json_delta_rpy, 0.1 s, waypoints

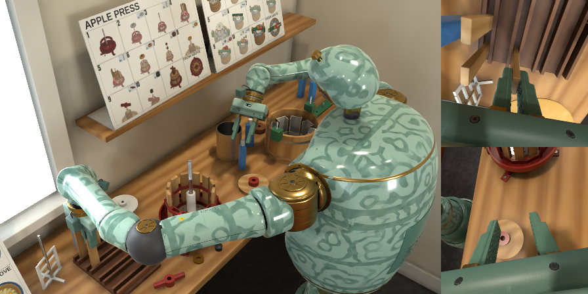R 442 -86 184, -17 64 -75, 96 27 1, 41. L 516 472 119, 1 0 -100, -100 0 -1, 9. Base. Camera -287 916 1057, 51 -63 -59, -77 -63 1

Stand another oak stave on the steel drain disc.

{"right": {"position": {"x": 0.2, "y": 0.4, "z": -0.1}, "rotation": {"roll": 0.1, "pitch": 0.9, "yaw": 0.2}}, "left": {"position": {"x": 1.4, "y": -0.2, "z": -0.1}, "rotation": {"roll": 0.3, "pitch": 0.2, "yaw": 0.5}, "grip": 0.00}, "base": {"forward": 0.0, "left": 0.1, "turn_left": 0.0}}
